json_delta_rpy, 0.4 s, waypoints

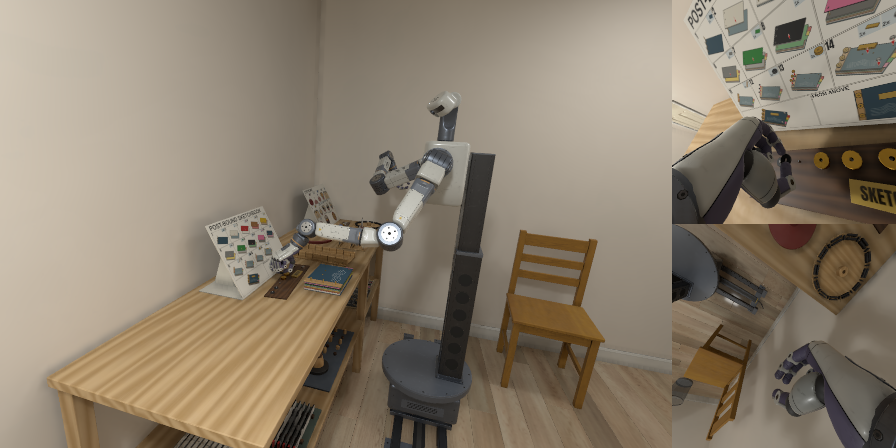R 251 -566 335, -94 -3 -34, 34 -24 -91, 13, tips 15 33 124, 24 61 125, 7 61 125, -10 40 66, -21 39 59. L 613 458 50, 0 0 -100, -82 -58 0, 4, tips 18 -32 107, 18 -59 108, 6 -43 66, -10 -40 59, -21 -40 53. Base. Camera 41 1584 590, 29 -92 -25, -95 -31 5

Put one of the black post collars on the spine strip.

{"right": {"position": {"x": -0.2, "y": 0.2, "z": 0.1}, "thumb": {"thumb_x": 0.0, "thumb_y": -0.6, "thumb_z": 0.0}, "middle": {"middle_x": 0.0, "middle_y": -0.2, "middle_z": -0.1}, "ring": {"ring_x": -0.1, "ring_y": -0.1, "ring_z": -0.1}, "little": {"little_x": 0.2, "little_y": 0.1, "little_z": -0.3}}, "left": {"position": {"x": -98.5, "y": -9.2, "z": 30.8}, "rotation": {"roll": -0.1, "pitch": 0.1, "yaw": 0.0}, "grip": 0.00, "thumb": {"thumb_x": 0.1, "thumb_y": -4.5, "thumb_z": -2.3}, "index": {"index_x": 0.9, "index_y": 6.4, "index_z": -3.1}, "middle": {"middle_x": 0.0, "middle_y": -0.5, "middle_z": -2.7}, "ring": {"ring_x": -0.5, "ring_y": -1.4, "ring_z": -2.2}, "little": {"little_x": 0.2, "little_y": -0.7, "little_z": -1.6}}}
